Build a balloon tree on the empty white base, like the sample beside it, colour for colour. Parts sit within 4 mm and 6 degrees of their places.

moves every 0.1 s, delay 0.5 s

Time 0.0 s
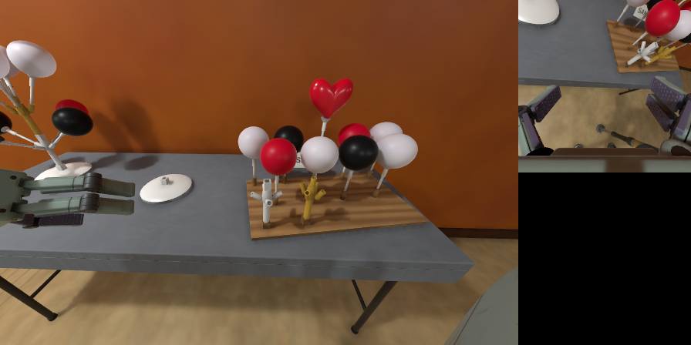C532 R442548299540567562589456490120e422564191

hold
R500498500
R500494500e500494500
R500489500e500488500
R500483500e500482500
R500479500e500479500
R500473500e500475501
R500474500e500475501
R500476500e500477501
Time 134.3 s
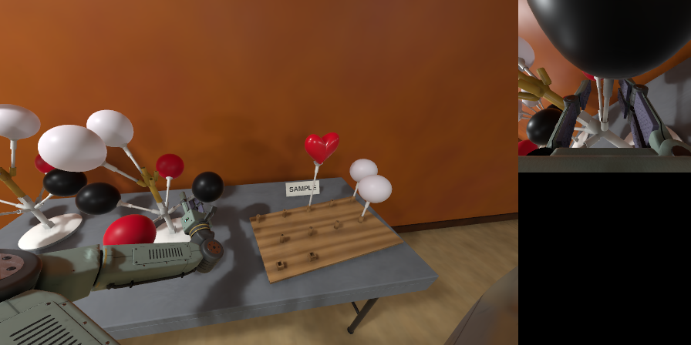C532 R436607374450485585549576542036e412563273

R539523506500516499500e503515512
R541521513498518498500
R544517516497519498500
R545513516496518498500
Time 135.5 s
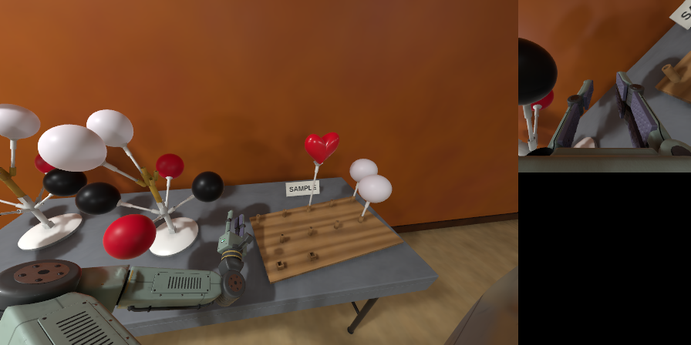C532 R484626371500496600568574503035e414577284

R556496502491512494500
R556496502491511493500
R555497502491510493500
R555497501491510493500
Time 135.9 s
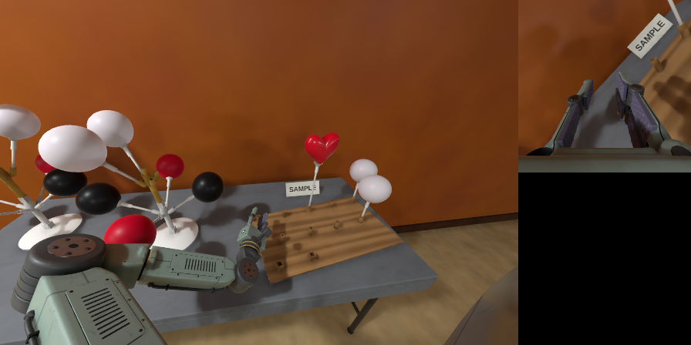C532 R507625375521508597571567479035e421573294

R555497500491509493500
R555498500490509492500
R555499501491509491500
R554499502491508491500
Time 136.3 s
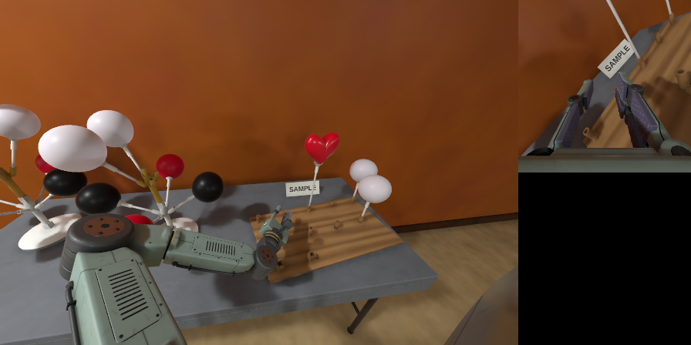C532 R531624376538517591572556459035e430572305

R554500502491507491500
R555501502491507490500
R556502504491507490500
R554504505491506490500
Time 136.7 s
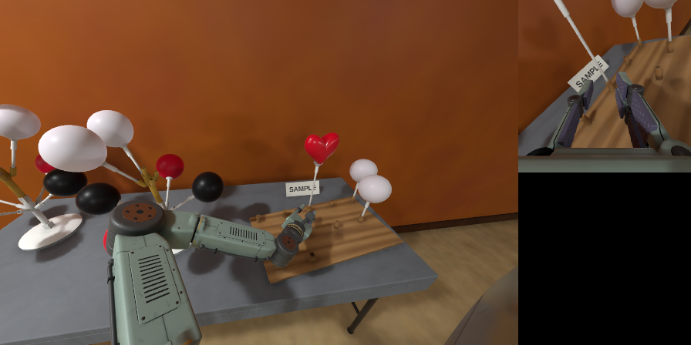C532 R555623377552524582571541443035e442574315

R551505507492505490500
R549506508493505491500
R541506510495503492500
R533506510496502494500
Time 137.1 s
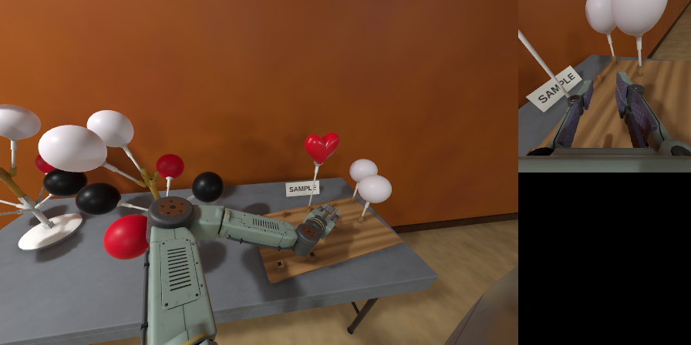C532 R578623378564526572569523431035e456580324

R522506509498501496500
R514504508499501498500
R507503505
hold
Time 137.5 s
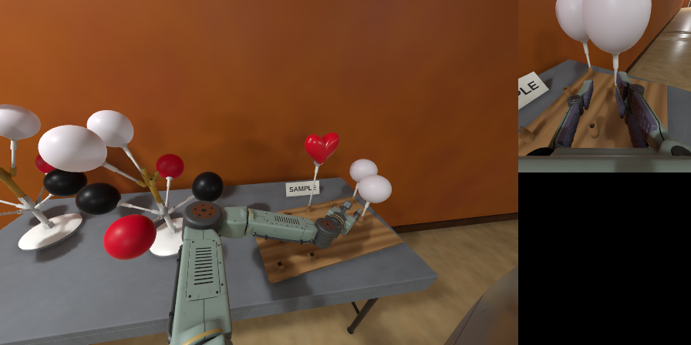C532 R600625381573524564565506424035e470590329

hold
R499500501
hold
hold
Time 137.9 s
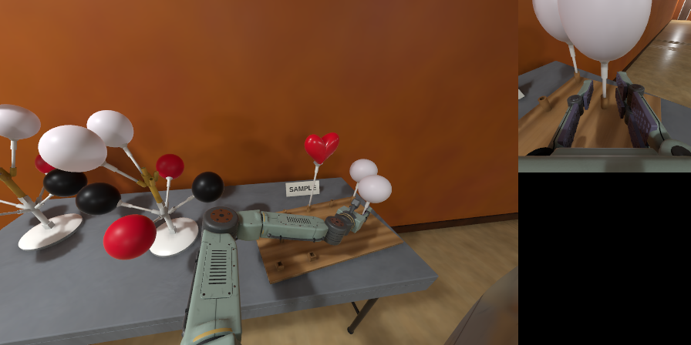C532 R609627385575523562564500423035e477594330

R505501504
R510503509
R515504512
R517504515500500500490
R518504515
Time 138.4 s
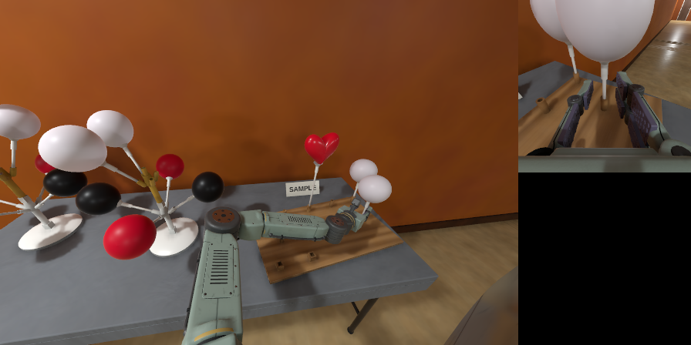C532 R609627385575523562564500423035e477594330

R517505514
R514504511
R510503508
R505501504
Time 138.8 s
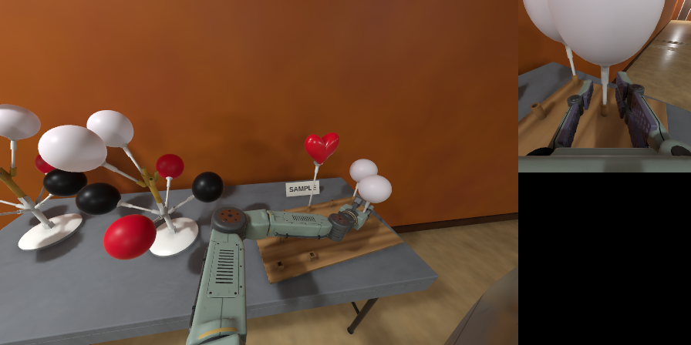C532 R615629390575523562564500423033e483595331

hold
R500500500
R500500500501500500476
hold
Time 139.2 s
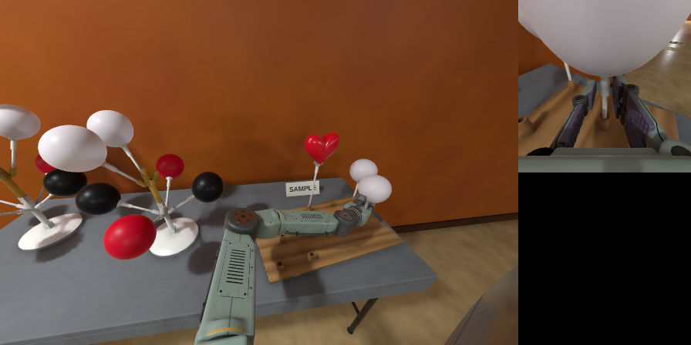C532 R621631395575523562564500423025e490596331

hold
hold
hold
hold
hold
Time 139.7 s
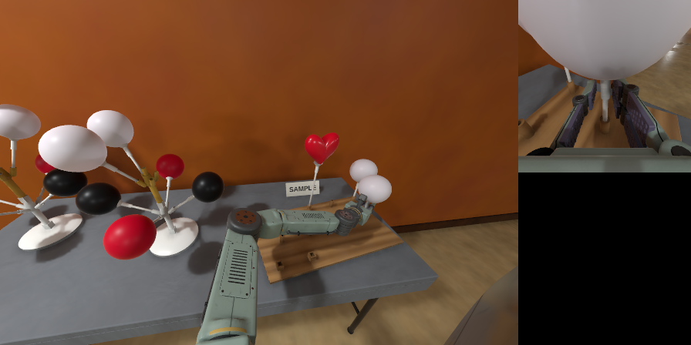C532 R621631395575522562564500423021e491597331

hold
hold
hold
R500491500
